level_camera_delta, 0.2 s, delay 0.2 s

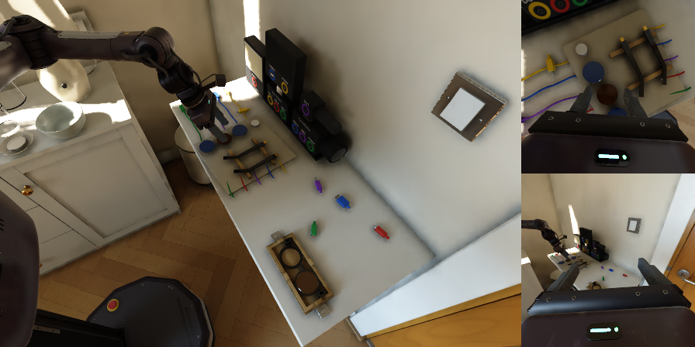R 39 322 -35, 30 11 95, 95 -13 -29, 110. L -123 605 582, 43 90 1, 3 -1 -100, 58. Base. Camera 662, -2 82 57, 100 2 0

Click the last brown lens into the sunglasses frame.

R500500500500500500500 L500520500501499500500 B500500500
